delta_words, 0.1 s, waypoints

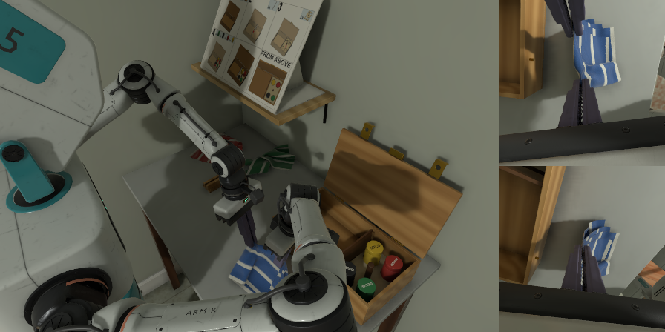R 39 726 488, -15 98 13, -65 0 -76, 4. L -36 726 553, 15 98 -12, -65 0 -76, 3. Base. Camera 818, -4 64 77, 100 5 0

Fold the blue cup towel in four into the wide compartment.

R right 5 up 67 near 15 tipnear 1 cw 7 close 3 L right 12 up 67 near 6 cw 7 close 3 B500500500
